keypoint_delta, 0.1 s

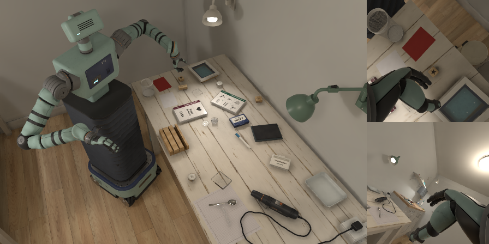R -394 1190 925, 69 64 -34, 49 -76 -43, 73, tips 13 -3 104, 18 82 105, 3 82 106. L -78 1327 1723, 68 61 40, 53 -79 31, 38, tips 12 -14 105, 18 -65 106, 3 -65 106. Base. Camera 1462, -4 74 67, 100 6 0

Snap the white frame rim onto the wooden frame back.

R500500500498504502503497498t499500501i500500500m500500500 L497498499506492503493510495t500507500i500495500m500494500 B500500500
